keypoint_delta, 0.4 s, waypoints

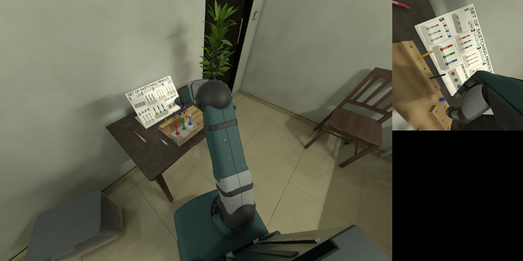R -91 594 732, 25 91 34, -73 -5 68, 14, tips 15 26 124, 15 67 126, 7 43 74. Base. Camera 728, 0 75 66, 100 0 0

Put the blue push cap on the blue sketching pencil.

R493567580502500499497497507t500500500i500500500m500500500 B500500500
